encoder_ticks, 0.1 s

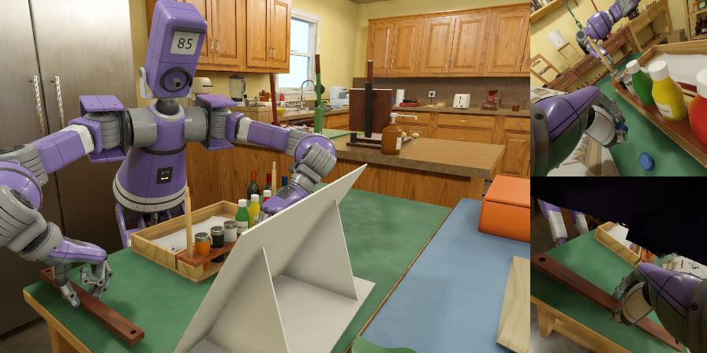R joints 110 48 -73 51 115 -99 -103, 553 -329 36, 0 0 -100, -31 95 0, 18, tips 14 29 125, 23 62 125, 6 63 125, -11 43 56. L joints 110 37 -77 76 115 -68 -56, 576 83 57, -3 -11 -99, -5 99 -11, 13, tips 16 -34 124, 24 -62 125, 5 -62 125, -10 -42 57. Torso joints 323. Base. Camera 1218 -372 424, -80 54 -26, 56 83 1
3300,2589,1212,2625,3354,920,873,18,14,29,125,23,62,125,6,63,125,-11,43,56,3303,2472,1177,2909,3351,1279,1410,13,16,-34,124,24,-62,125,5,-62,125,-10,-42,57,323,0,0,2048

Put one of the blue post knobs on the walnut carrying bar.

3316,2595,1218,2637,3355,905,893,4,17,55,116,22,50,121,6,51,119,-11,43,56,3340,2486,1174,2928,3362,1270,1449,0,17,-57,115,22,-51,121,5,-50,121,-11,-43,56,323,0,0,2048
